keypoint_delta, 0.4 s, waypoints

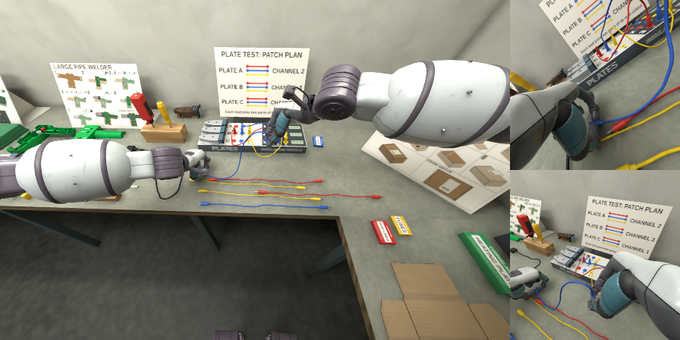R 49 376 437, -42 90 -12, -10 8 99, 0, tips 22 43 153, 25 69 155, 9 56 78. L -227 569 442, -4 100 7, -3 7 -100, 0, tips 23 -45 133, 34 -67 135, 9 -56 79. Base. Camera 1352, 0 78 63, 100 0 0

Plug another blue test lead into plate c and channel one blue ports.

R500500500501500496500501505t503516495i502484494m500500500 L501500500t503488494i496511493m500500500 B500500500
